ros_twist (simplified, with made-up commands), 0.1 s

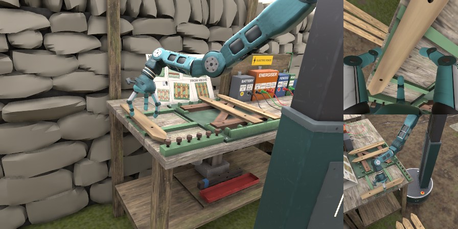R 418 425 45, 0 0 -100, 40 -92 0, 95, tips 0 -56 153, 48 28 153, -48 28 153. Base. Camera -528 431 388, 93 -13 -35, -11 -99 6

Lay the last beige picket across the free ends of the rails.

twist: {linear: {x: -0.001, y: 0.001, z: -0.033}, angular: {x: 0.00, y: 0.00, z: 0.00}}
gripper: {position: 0.095}
thumb: {thumb_x: 0.000, thumb_y: 0.000, thumb_z: 0.000}
index: {index_x: 0.000, index_y: 0.000, index_z: 0.000}
middle: {middle_x: 0.000, middle_y: 0.000, middle_z: 0.000}
cmd_vel: {linear: {x: 0.000, y: 0.000}, angular: {z: 0.00}}
